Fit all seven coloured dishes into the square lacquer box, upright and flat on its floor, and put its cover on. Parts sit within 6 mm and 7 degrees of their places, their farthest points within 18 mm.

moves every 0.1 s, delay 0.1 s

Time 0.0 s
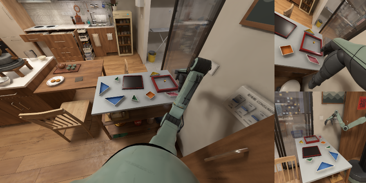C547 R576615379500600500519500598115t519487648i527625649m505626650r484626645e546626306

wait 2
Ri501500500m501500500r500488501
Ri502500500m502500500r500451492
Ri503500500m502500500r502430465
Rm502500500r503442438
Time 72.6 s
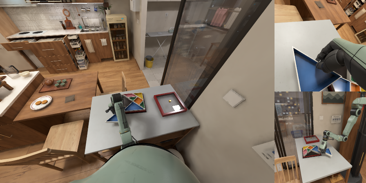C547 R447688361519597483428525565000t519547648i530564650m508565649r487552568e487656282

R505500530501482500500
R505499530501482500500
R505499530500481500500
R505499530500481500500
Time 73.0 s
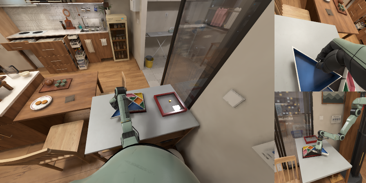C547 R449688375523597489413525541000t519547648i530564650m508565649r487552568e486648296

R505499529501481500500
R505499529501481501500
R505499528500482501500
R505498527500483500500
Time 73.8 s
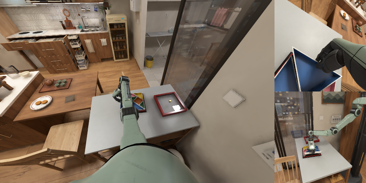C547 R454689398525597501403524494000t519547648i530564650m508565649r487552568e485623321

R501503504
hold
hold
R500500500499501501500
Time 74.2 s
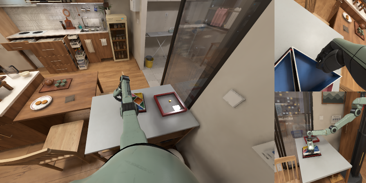C547 R454690400524597502404524490000t519547648i530564650m508565649r487552568e485621323

R500502499498503501500
R501507500
R502512500
R503514500
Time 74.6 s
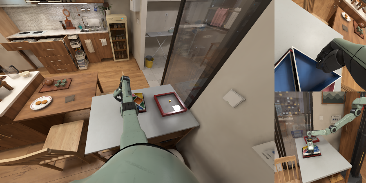C547 R454692400523597500403523492000t519547648i530564650m508565649r487552568e485619324

R503513500
R501511500
R500508500t502518494i499490496m499493497
R499505500t501506498i500497499m500498499
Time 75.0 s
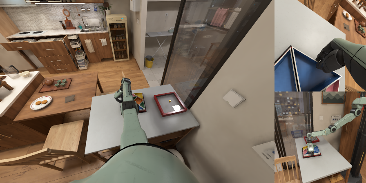C547 R455698400523597499403523492000t519547649i530564650m508565649r487552568e485617325

R500502500t500499500i499500500m500501500
R500500500i499501500
Ri499501500m500501500
R500500500500500501500t500500499i500501500
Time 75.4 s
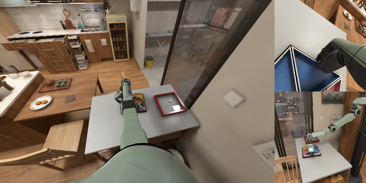C547 R455699400523597500403523492003t519545649i530566651m508566649r487552568e485617325

Rt500498500i500503500m500503500
Rt500494500i500508500m500506500r500498503
Rt501494500i500507499r500497507
Rt501497500i501504499r500497508
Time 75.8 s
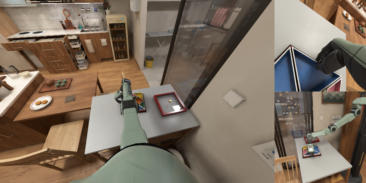C547 R455699400522597500403522492011t519541649i530571651m508571649r487551570e485617325

R500499500r500499507
R500495500r500499505
R500489500r500500503
R500483499
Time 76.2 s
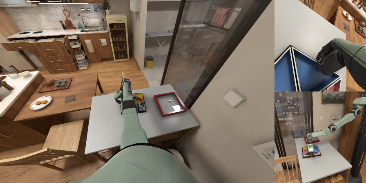C547 R455698400523597500403522492015t520539649i531573650m508573650r487548579e486618325

R501479499t500498500i500502500m500502500
R506486499500502500500t500495500i500505500m500506500
R514495501500505500500t500491500i500509500m500509500
R527500500499509502500m500508500
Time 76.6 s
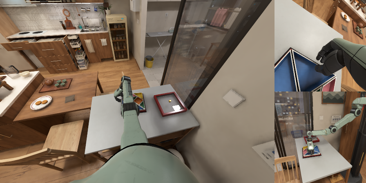C547 R457691400522597500403522495022t519536649i531576650m508577649r487549579e488622322

R538500501500512503500
R548500500500515503500t500498500
R553500500500517503500
R556500500501518503500
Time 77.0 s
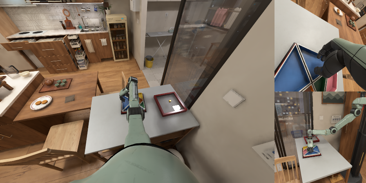C547 R474691400518598496403518514034t519530649i531582650m508583650r487549579e499630317

R556501500501519503500
R555501500501519504500
R556500500502518503500
R556499500502518502500
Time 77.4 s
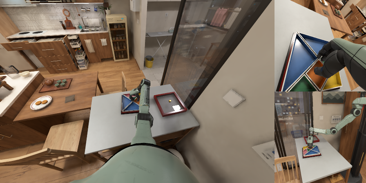C547 R498691400510599493410512542034t519530649i531582650m508583650r487549579e512636310

R555499500502518503500
R555496500503518503500
R555494499503518502500
R555493499502518502500
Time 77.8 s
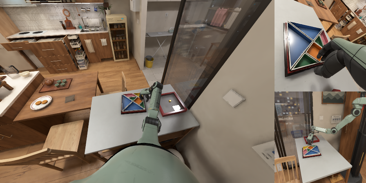C547 R523690400504600495424506565034t519530649i531582650m508583650r487549579e522639305

R555492499502518502500
R555491500503518501500
R555492500503518501500
R555492499504518501500
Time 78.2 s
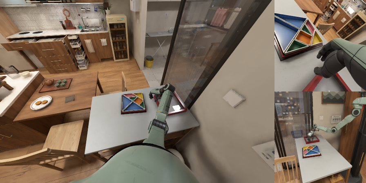C547 R547686400500600498445501584034t519530649i531582650m508583650r487549579e532638302

R555493499504518501500
R554496499503518500500
R553498499503518500500
R545500499503516500500
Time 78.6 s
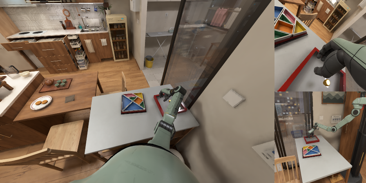C547 R571684400498600504470496595034t519530649i531582650m508583650r487549579e540637299

R535500500503512499500
R523501500502508499500
R513501500501505499500
R505501500
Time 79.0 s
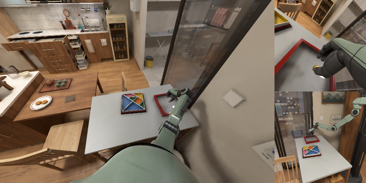C547 R585684400498600507487492599034t519530649i531582650m508583650r487549579e544635298

hold
hold
hold
hold
R500505500
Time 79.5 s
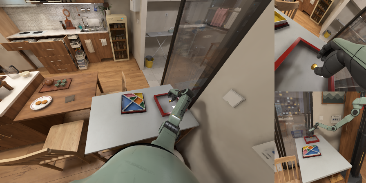C547 R586684400499600508487492599034t519530649i531582650m508583650r487549579e544636298

R500511499
R500515499
R500517499
R500515500
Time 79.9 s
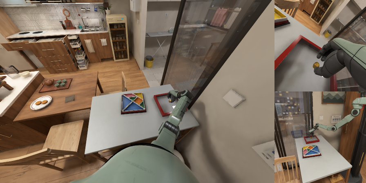C547 R586690400499600508487492599034t519530649i531582650m508583650r487549579e544636297

R500510500t500502500i500499500m500499500
R500505500501500500500t500506500i500496500m500496500
R500503500
R500502500t500505500i500496500m500496500
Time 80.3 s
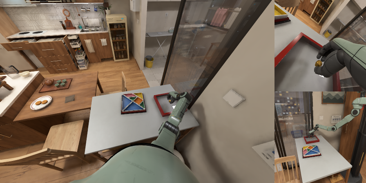C547 R586693400499600508487492599027t519534649i531579650m508580650r487549579e544636297

Rt500499500i500496500m500496500
R500500500t500499500i500496500m500496500
Ri500496500m500496500
Ri500496500m500496500
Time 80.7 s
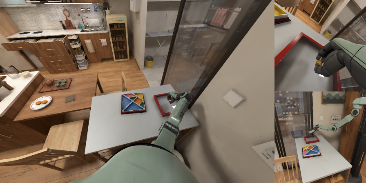C547 R586694400499600508487492599022t519534649i531574650m508575650r487549579e544636297

Ri500496500m500496500
Ri500496500m500496500
Ri500495500m500496500
Rt500502500i500499500m501500500
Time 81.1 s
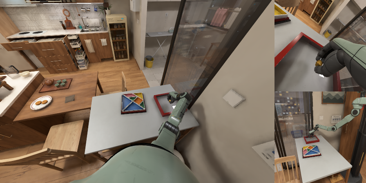C547 R586694400499600508487492599018t519533649i531570650m508571650r487549579e544636297

Rt501513497i499495498m500496498r500500499
Rt502524493i498490496m499491495r500500496
Rt503531489i497486494m499486493
R500499500t503529489r500500496
R500495500t503529489i497485494m499486494r500500497
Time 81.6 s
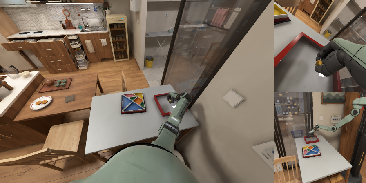C547 R586694400499600508487492599014t519537648i531570650m508570649r487549575e544636297

R500488500r500500497
R500479500r500501497
R499472500
R494469500r500501497
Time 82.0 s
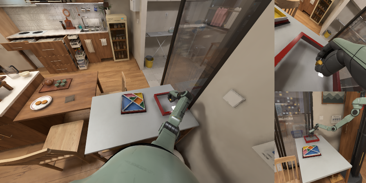C547 R586687400499600508487492599013t519537648i531570650m507569649r487550571e543636297

R487472500500501500500
R475483501r500501497
R464493501500501500500
R456498501499502500500
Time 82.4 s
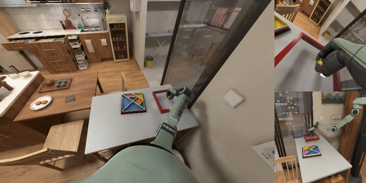C547 R575679400499600509489491599013t519537648i531570650m507569649r487551568e537641295

R450499502
R447499502500502501500
R448499502
R449498502500502500500
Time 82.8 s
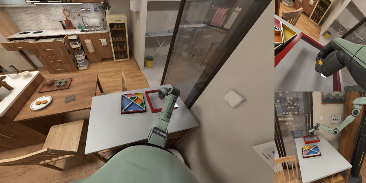C547 R553679401499600508492492599013t519538648i531570650m507569649r487551568e525648292

R448498501500502500500
R448498501
R448498502500502500500
R449498502
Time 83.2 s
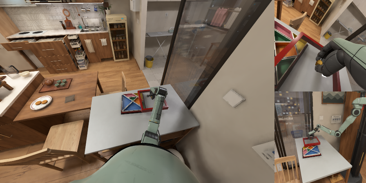C547 R530679402500600508495492600013t519538648i531570650m507570649r487551568e514652289

R448499501500502501500
R448498501
R448498501500501500500
R448499501500502500500
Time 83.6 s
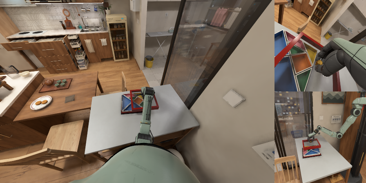C547 R507679402500600508497492600013t519538648i531570650m507569649r487551568e505654287

R450499502
R457499502500501501500
R467500501500501501500
R478502500
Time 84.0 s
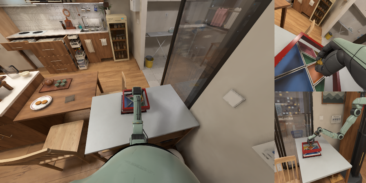C547 R489680403500600508500492600013t519538648i531570650m507569649r487551568e498654287

R487503500
R495502499
hold
hold
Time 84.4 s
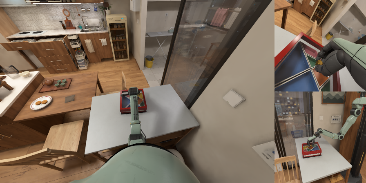C547 R485681403499600508500492600013t519538648i531570650m507569649r487551568e497654287

R500498500
R500499500500501499500
R499501500501501498500
R498503500502500498500
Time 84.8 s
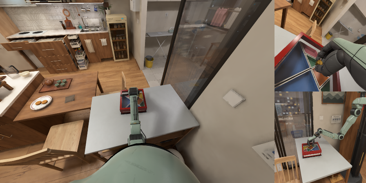C547 R485682403501600509501491600013t519538648i531570650m507569649r487551568e496654287

R498506498503500498500
R499508497503500498500t502528489r500501500
R498507496502500498500
R498505497
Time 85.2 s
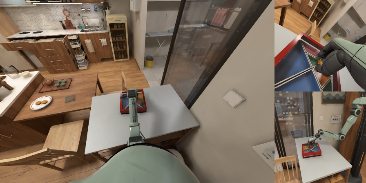C547 R484685402504599512500488599013t519538648i531570650m507570649r487551568e495656283

hold
hold
hold
hold
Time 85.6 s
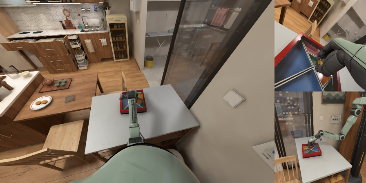C547 R484686402504599512500488599013t519538648i531570650m507570649r487552568e495656283

hold
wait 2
R500499499
R499501499
R499503499501501500500
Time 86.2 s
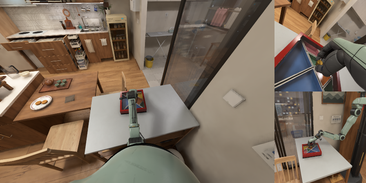C547 R484686402504599512500488599013t519538648i531570650m507570649r487552568e495656282

R501503500
R502502501500500500500
R502502502
R502502502
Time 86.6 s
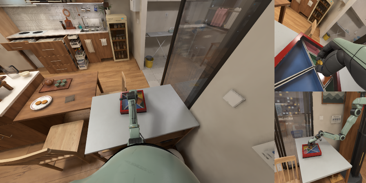C547 R484688402504599513501487599013t519538648i531570650m507570649r487552568e496656282

R501503501499500501500
R501504500
R501504500498500501500
R501503500498500502500
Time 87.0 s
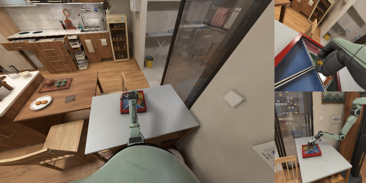C547 R485691403503599511501489599013t519538648i531570650m507570649r487552568e496656283

R501501501
hold
hold
R500499499t502523493i498488496m500489495
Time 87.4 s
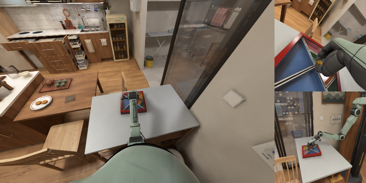C547 R485692403502599510501490599014t519537648i531570650m508570650r487552568e496656284

Rt500509498i499495499m500496498
Rt500499500i500501500m499500500
Rm500501500
R500500500
Rt500500499i500501500m500501500
Rt500498500i500503500m500502500
Rt500494500i500508500m500509500r500499503
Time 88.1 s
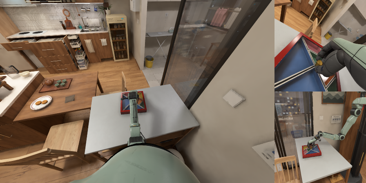C547 R485692403502599510501490599019t519535648i531572650m507572650r487552568e496656284

R500500500499500500500t500492501i500510500m501511500r500498507
Rt501495500i500507500m501508500r500497508
Rt501500500r500498507
Rr500499505
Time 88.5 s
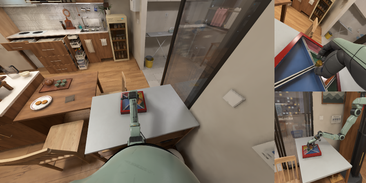C547 R485692403502600509501491600035t519528649i531582650m508582650r487549575e496656284

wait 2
Rr500500501
hold
R500499500
R500496500
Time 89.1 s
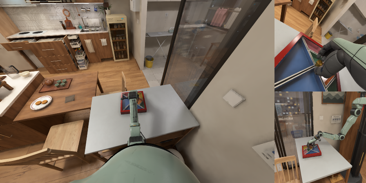C547 R485692403502600509501491600034t520530648i531582650m508583650r487548580e496656284

R500491500
R500483499
R500476498
R499469492502500500500
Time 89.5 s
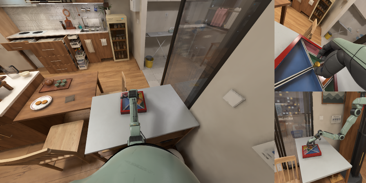C547 R485685403502600509501491600034t520530648i531582650m508583650r487548580e496655285

R499466483505500500500
R500466474507500500500
R500468469508500500500
R500476470507500500500
